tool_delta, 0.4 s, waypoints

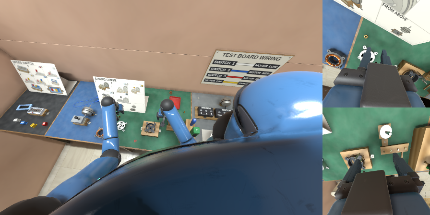R 30 743 318, -1 100 7, 100 2 -10, 94. L -326 770 382, -3 98 18, 99 0 16, 31. Base. Camera 1740, 0 87 49, 100 0 0

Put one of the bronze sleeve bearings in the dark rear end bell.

R556629474499510495500 L505448550500499502499
